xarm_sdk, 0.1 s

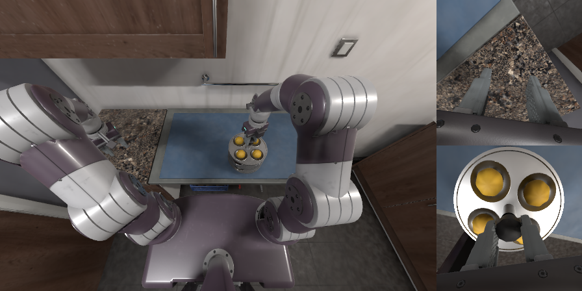R 400 -151 1098, 0 0 -100, 40 -91 0, 34. L 333 427 1133, 6 5 -100, -67 74 0, 50. Base. Head 0 57. Camera 12 1 1659, 54 0 -84, 0 -100 0
right.set_servo_cartesian([400.3, -150.6, 1098.2, -180.0, -0.2, 23.9])
right.set_gripper_position(303)
left.set_servo_cartesian([332.7, 426.9, 1133.2, -179.8, 4.8, -138.1])
left.set_gripper_position(448)
base.move(0.0, 0.0, 0.0)
head.move(0.1, 57.4)

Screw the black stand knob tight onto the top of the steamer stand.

right.set_servo_cartesian([399.4, -150.1, 1098.5, -180.0, -0.1, 23.9])
right.set_gripper_position(439)
left.set_servo_cartesian([332.8, 427.3, 1133.1, -179.8, 4.8, -138.1])
head.move(0.3, 57.4)
